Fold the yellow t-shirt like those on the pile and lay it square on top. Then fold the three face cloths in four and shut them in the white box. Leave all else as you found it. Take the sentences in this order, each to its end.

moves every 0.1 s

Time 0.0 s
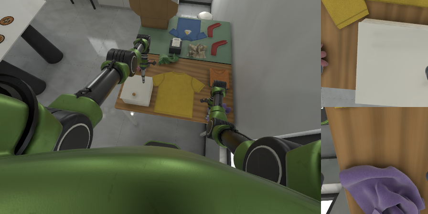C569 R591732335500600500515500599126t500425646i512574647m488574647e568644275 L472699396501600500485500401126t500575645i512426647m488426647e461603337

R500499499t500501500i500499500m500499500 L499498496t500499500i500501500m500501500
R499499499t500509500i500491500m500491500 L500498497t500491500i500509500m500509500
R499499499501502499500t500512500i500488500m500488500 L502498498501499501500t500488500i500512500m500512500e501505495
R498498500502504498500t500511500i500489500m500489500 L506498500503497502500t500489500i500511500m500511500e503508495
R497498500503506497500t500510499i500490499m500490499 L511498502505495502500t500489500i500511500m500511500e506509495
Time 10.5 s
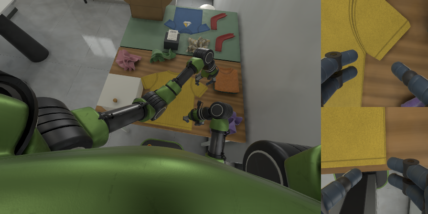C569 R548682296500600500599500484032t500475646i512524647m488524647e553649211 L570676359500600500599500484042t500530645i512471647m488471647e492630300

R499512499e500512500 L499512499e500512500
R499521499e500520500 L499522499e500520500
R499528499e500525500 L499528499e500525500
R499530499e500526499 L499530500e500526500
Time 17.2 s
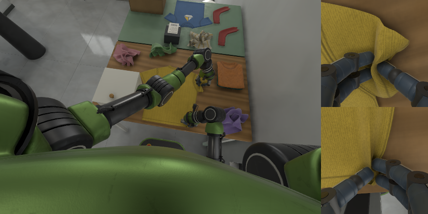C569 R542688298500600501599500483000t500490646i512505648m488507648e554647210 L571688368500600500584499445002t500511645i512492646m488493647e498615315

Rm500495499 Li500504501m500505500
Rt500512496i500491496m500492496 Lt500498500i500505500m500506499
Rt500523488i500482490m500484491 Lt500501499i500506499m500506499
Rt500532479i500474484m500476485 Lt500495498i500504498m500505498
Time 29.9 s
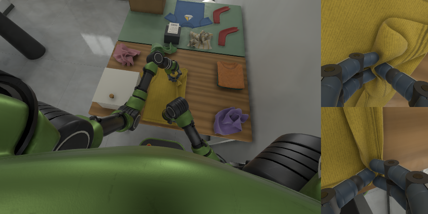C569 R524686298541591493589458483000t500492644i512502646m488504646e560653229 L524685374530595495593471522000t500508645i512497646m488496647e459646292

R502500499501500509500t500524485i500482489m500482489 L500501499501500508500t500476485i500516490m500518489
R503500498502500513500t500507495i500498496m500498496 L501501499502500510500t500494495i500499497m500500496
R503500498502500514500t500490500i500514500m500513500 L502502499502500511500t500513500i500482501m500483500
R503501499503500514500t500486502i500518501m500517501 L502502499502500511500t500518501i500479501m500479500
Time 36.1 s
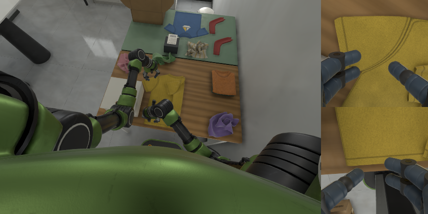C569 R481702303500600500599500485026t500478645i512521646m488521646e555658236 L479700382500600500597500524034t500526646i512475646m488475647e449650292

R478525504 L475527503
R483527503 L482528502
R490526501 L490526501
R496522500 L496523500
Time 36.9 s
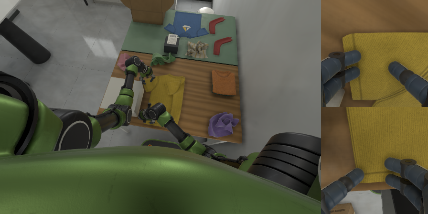C569 R474716304500600500599500485026t500478645i512521646m488521646e551658239 L471715383500600500597500524034t500526646i512475646m488475647e447649293

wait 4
L501499499
hold
hold
R500501499 L501500499
R500502499 L500501499
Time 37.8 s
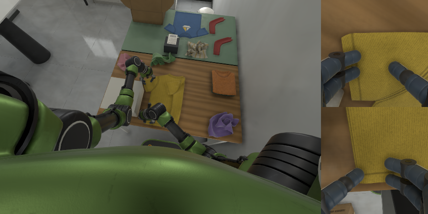C569 R474716304500600500599500485026t500478645i512521646m488521646e552658239 L471716383500600500597500524034t500526646i512475646m488475647e447649293

R500504499 L498504498500499499500
R500505500 L497505498500498499500
R500505499 L497506498500497500500
R500504499 L498504498
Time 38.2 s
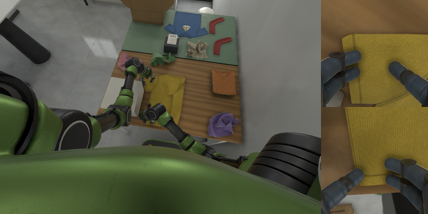C569 R474718305500600500599500485026t500478645i512521646m488521646e551658240 L470717383501600500596499526034t500526646i512475646m488475647e447649292

hold
hold
hold
R502502499t500505500i500496500m500496500 L501502499t500495500i500504500m500505500
R503502499 L502502499
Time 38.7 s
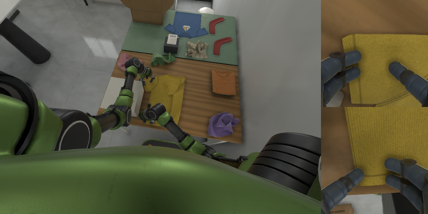C569 R474718305500600500599500485025t500479645i512520646m488520646e551658240 L470717383500600501596499527033t500526646i512476646m488476646e447650293

R504502498t500505500 L503502499t500495500i500504500
R504502498t500505500i500496501m500496501 L503502499t500495500i500504500m500505500
R505502498t500505500m500496501 L504502500t500495500i500504500m500505500
R505502498t500505500i500496500 L504502500t500495500i500504500
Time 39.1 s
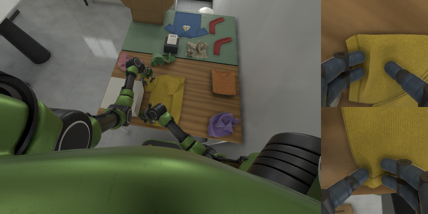C569 R475718305500600500599500485013t500485645i512515646m488515646e552658239 L472717384500600501596499527022t500520645i512481646m488482646e447649293

R505502498t500505500i500495500m500496500 L504502500t500495500i500504500m500505500
R505502498t500505500i500496500m500496500 L503502499t500495500i500504500m500505500
Rt500505500i500496500m500496500 L503502500t500496500i500504500
R503502498t500505500i500496500m500496500 L504502500t500496500i500504500m500504500
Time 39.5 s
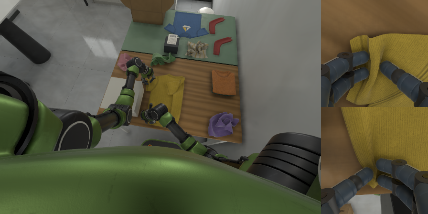C569 R477718305500600500599500485002t500491645i512510646m488510646e553658239 L473717384500600501596499527012t500515645i512485646m488487646e448649294

Rt500505500i500496500m500496500 Lt500496500i500504500m500504500
Rt500505500i500496501 L503502499t500496500i500504500m500504500
Rt500501499i500496500m500496500 L502502499t500496500i500504500m500504500
Rt500500499i500495500m500495500 Lt500496500i500504500m500504500
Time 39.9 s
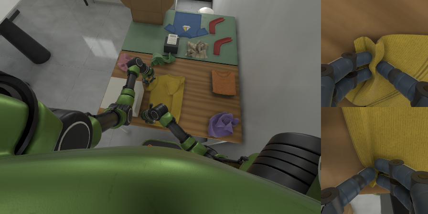C569 R477717305500600500599501485000t500493646i512508647m488508647e553658238 L474718384500600501596500527004t500511645i512489646m488490646e448649294

Ri500494499m500494500 Lt500496500i500504500m500505500
Ri500494500m500494500 Lt500496500i500504500
Ri500494500m500494500 Lt500496500i500504500m500505500
Rt500514494i500491496m500491496 L500502499t500500501i500505500m500506500
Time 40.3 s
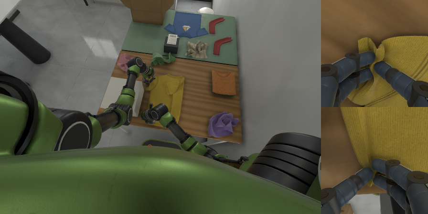C569 R477717305500600500599500485000t500490646i512504648m488504648e553658238 L474717384500600501596500527000t500508646i512492647m488492647e448649294

Rt500526486i500482490m500482490 Lt500501500i500505500m500501500
Rt500534478i500475484m500475484 Li500506499
Rm500476485 Lt500498499i500504499m500503499
Ri500476485 Lt500486494i500510495m500512495
Lt500475486i500518490m500520490
Lt500468479i500525485m500527485
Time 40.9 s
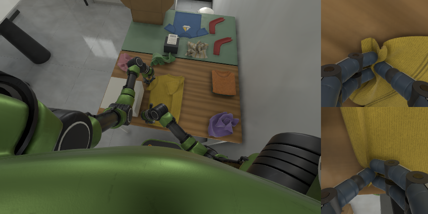C569 R477718305500600500599500485000t500493645i512503646m488503646e553658238 L474717384500600500596500527000t500507645i512496646m488495647e448649294

Lm500526485
Lt500470480i500524486
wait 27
R501501499 L501500498
L501498498
R501499499 L503493498500501500500
R502497498 L505487498500502501500
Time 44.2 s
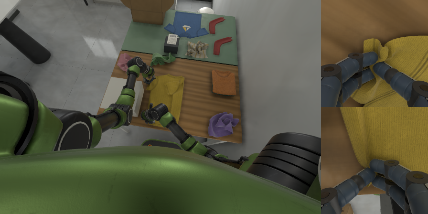C569 R477717304500600500599500485000t500493645i512503646m488503646e553658238 L474716384500600500597500526000t500507645i512496646m488495647e448649293

R503494498500500501500 L508481498500504501500
R504492498501500502500 L511477498500505502500
R505491498501500503500 L513475497500506502500
R505491498501500503500 L516475497499507503500
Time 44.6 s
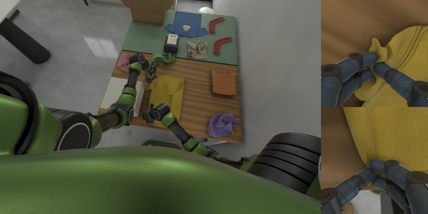C569 R478715304497600501599503485000t500493645i512503646m488503646e554658236 L478709383498600500598502520000t500507645i512496646m488495647e449649293

R506492498500500503500 L518476496499509503500
R506492498500500504500 L520478496499510503500
R506492499501500504500 L522480496499510503500
R507493498501500504500 L523482496499511504500
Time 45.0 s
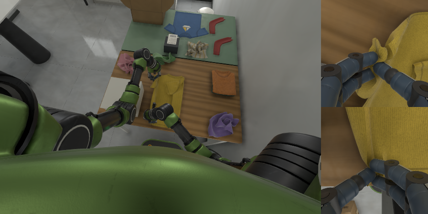C569 R480712304493600501599508485000t500493645i512503646m488503646e556657234 L485701382494600500599506508000t500507645i512496646m488495647e452648295

R507494498501500505500 L525483496499512504500
R508495498501500505500 L526486495499512504500
R508495498501500505500 L527489494499513504500
R508496498501500505500 L528492495498513504500
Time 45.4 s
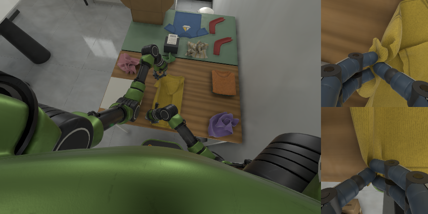C569 R483710303487599502598513485000t500493645i512503646m488503646e559657230 L494697381489599500599511493000t500507644i512496646m488495647e457645299

R508497498501500505500 L527495495498513504500
R508498498501500505500 L527497495499513504500
R509500498501500505500 L527501494499513504500
R508500498501500505500 L527503495499513504500
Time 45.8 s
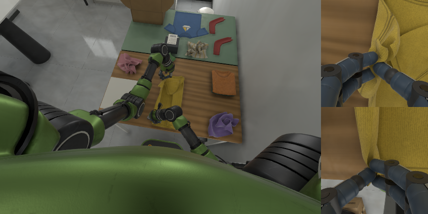C569 R486710303480598503597520485000t500493645i512503646m488503646e560657226 L504696379484599500596516477000t500507644i512496646m488495647e463642302

R508501498500500505500 L526506495499512504500
R507502498500500504500 L525508496499512504500
R506503499501500504500 L523512495499511503500
R506504498501500504500 L522514496499511503500
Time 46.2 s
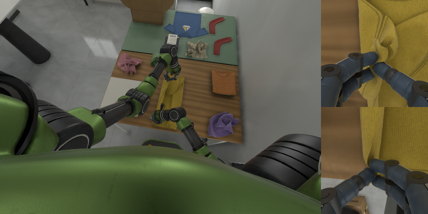C569 R488710303475597504596525485000t500493645i512503646m488503646e561656223 L512700378479598502591520463000t500507644i512496646m488495647e469638305

R506505498501500504500 L519516496499510503500
R505506498 L518517497500509503500
R504507499501500503500 L516519496500507502500
R504507499 L513521497500506501500
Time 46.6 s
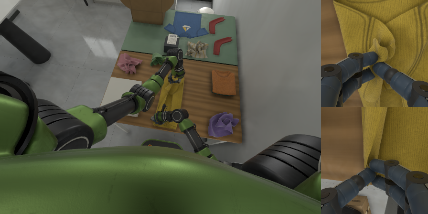C569 R490713303471596505595529486000t500493645i512503646m488503646e561656221 L519706377476597503586523454000t500507644i512496646m488495647e474634308

R503506499500500502500 L510519498500505501500
R502505499 L506516498500504501500
R500503499500500501500 L504511499
R500502499 L502507499
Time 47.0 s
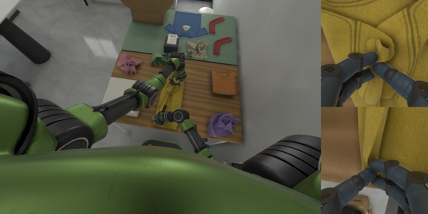C569 R490714302470595505594531486000t500493645i512503646m488503646e561656220 L521712377475597504583524450000t500507644i512496646m488495647e478630311

hold
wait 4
L499500499
L498500499
hold
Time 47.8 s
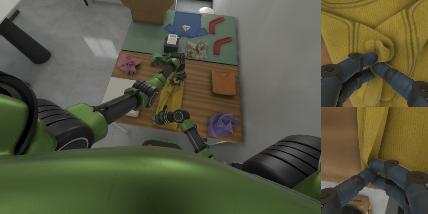C569 R491714302469595505594531486000t500493645i512503646m488503646e561655220 L521713377475597504583524450000t500507644i512496646m488495647e478630312

hold
hold
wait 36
R499500499500500499500 L497498501500500499500
R499500499500500497500 L494498503500500498500
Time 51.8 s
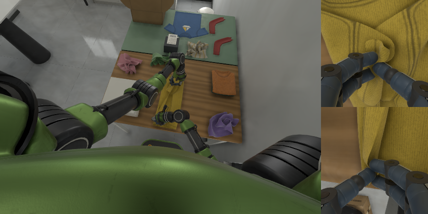C569 R491715302470595505594531486000t500493645i512503646m488503646e561655220 L521713377475597504583524450000t500507644i512496646m488495647e478630312

R500501499499500494500 L490498505499500495500
R500501499499500492500 L487498507499501492500
R500502499498500490500 L488500507499500491500
R499501499498500490500 L491502506499500491500
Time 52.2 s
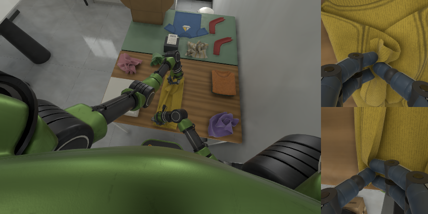C569 R491715302478597503596522485000t500493645i512503646m488503646e561656222 L517712379483598503585517450000t500507644i512496646m488495647e474631312

R499501499499500492500 L495505502499500493500
R500501499499500494500 L497505500499500495500
L499503499
hold
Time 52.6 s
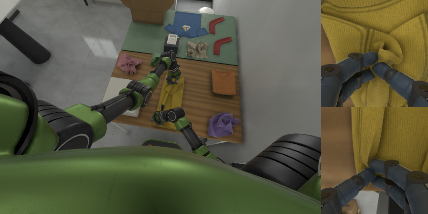C569 R491716302486599502598514485000t500493645i512503646m488502646e561656225 L516714380489599502586510450000t500507644i512496646m488495647e472632313

hold
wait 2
L499498499500499499500
L499496499500498498500
L497493500500496497500
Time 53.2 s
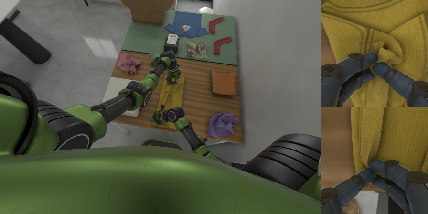C569 R491716302486599502598514485000t500493645i512503646m488502646e561656225 L516714380491600502587509451000t500507644i512496646m488495647e471632312

L495490501500493496500
L490485501500490495500
L486483501500488494500
L482480502500487494500
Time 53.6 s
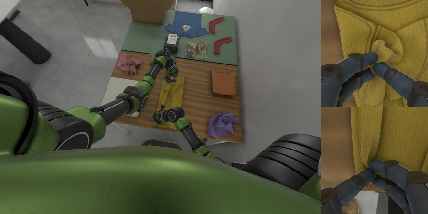C569 R491716302486599502598514485000t500493645i512503646m488502646e561656225 L513709381497600501592503462000t500507644i512496646m488495647e467637308

L478480502500486495500
L474481503500485497500
L470484504500484499500
L467490504500484500500
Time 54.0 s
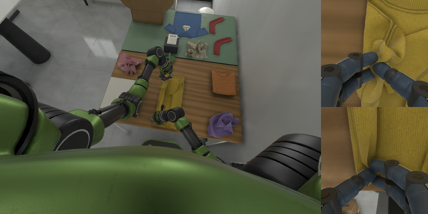C569 R491716302486599502598514485000t500493645i512503646m488502646e561656225 L504702382501600501598500479000t500507644i512496646m488495647e460642303

L465497504500484500500
L465503504500485500500
L468506504500485500500
L473510503500487500500
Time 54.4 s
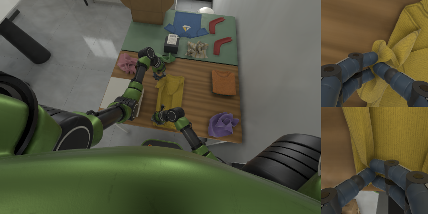C569 R491716302486599502598514485000t500493645i512503646m488502646e561656225 L492703384501600500600499498000t500506644i512496646m488495647e455645300

L479512503500489500500
L486511501500492501500
L491507501501495501500
L498502500
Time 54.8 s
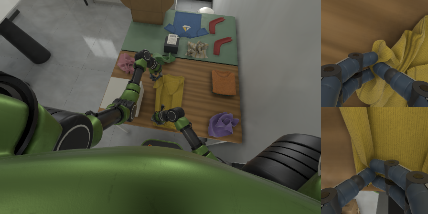C569 R491716302486599502598514485000t500493645i512503646m488502646e561656225 L487707384500600500600500507000t500506644i512496646m488495647e453646298

L502498499501501500500
L508494498500504500500
L513492497500506500500
L518491497500509500500
